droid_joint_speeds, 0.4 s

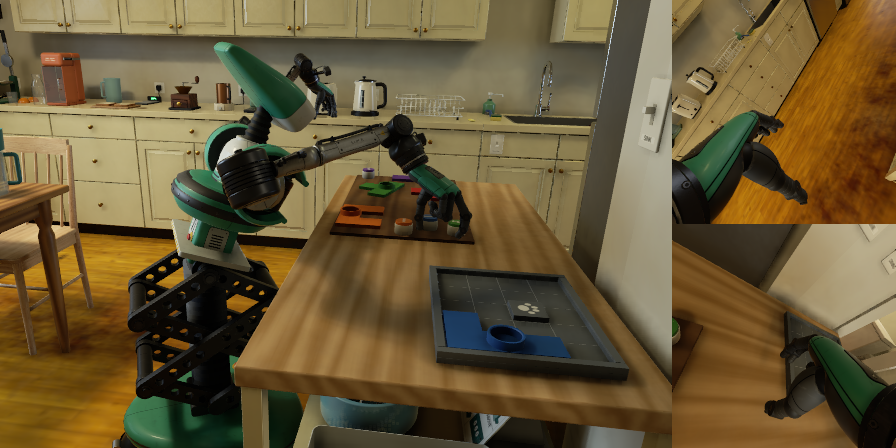R joints 79 120 -38 124 81 -83 63, 409 -510 942, 0 -4 -100, 64 -77 3, 72, tips 15 3 124, 24 90 126, 6 90 126, -10 40 66, -22 39 60. L joints 112 76 -42 91 65 -109 29, 510 510 1058, 0 0 -100, -87 -49 0, 96, tips 15 12 123, 21 -106 124, 4 -106 125, -12 -107 122, -28 -104 102. Torso joints 88. Base. Camera -161 -1382 1284, 34 89 -32, 94 -35 2

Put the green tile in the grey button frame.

[-0.33, -0.69, 0.66, 0.25, -0.15, -0.61, 0.41, 0.24, 0.000, 0.000, 0.000, 0.000, 0.000, 0.000, 0.000, 0.000, 0.000, 0.000, 0.000, 0.000, 0.000, 0.000, 0.000, 0.00, 0.00, 0.00, 0.00, 0.00, 0.00, 0.00, 0.00, 0.000, 0.000, 0.000, 0.000, 0.000, 0.000, 0.000, 0.000, 0.000, 0.000, 0.000, 0.000, 0.000, 0.000, 0.000, 0.000, 0.000, 0.000, 0.000]
